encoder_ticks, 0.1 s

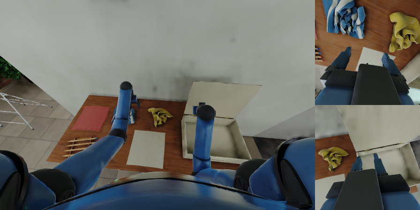R joints 4 -1 138 -13 -98 -2, 487 -298 371, 60 -28 -75, -21 -96 18, 37. L joints -4 31 77 0 -108 4, 612 179 246, 0 0 -100, 0 -100 0, 94. Torso joints 830. Base. Camera 104 -3 947, 60 -2 -80, -4 -100 0
2097,2037,3620,1896,938,2021,37,2003,2405,2924,2048,814,2093,94,830,0,0,2048

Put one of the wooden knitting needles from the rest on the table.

2097,2021,3616,1918,938,1937,40,2003,2406,2924,2048,814,2093,94,830,0,0,2048
